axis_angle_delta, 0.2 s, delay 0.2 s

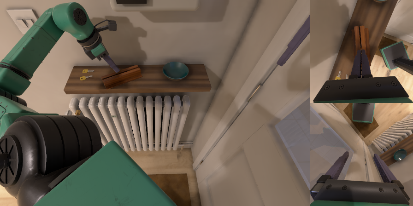R 451 3 1291, 0 0 -100, 0 100 0, 80. L 354 500 1062, 35 -10 -93, -31 -95 -2, 1. Camera 106 55 1476, 44 42 -80, 69 -73 0

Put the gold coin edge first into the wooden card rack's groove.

right position: 0.0 0.0 0.0; rotation: 0.82 -0.57 -0.07 0.1
left position: 0.0 0.1 -0.9; gripper: 0.0
